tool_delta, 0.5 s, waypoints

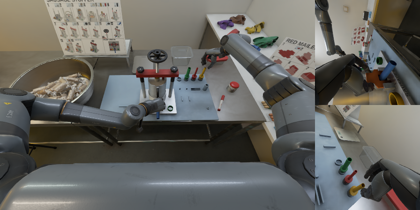R 330 505 625, 0 100 -1, -51 0 86, 29, tips 17 24 123, 26 69 125, 6 70 124, -13 40 66. L 1 552 348, 0 71 71, -98 15 -15, 14, tips 17 -25 123, 25 -67 125, 6 -45 63, -14 -43 57. Base. Head 0 58. Camera 655, 0 85 52, 100 0 0

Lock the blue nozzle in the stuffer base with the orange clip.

R501500539500500500497t500502500i500498500m500498500r500500500 L499500497500500500503t500502500i500498500m500500500r500500500 B500500500
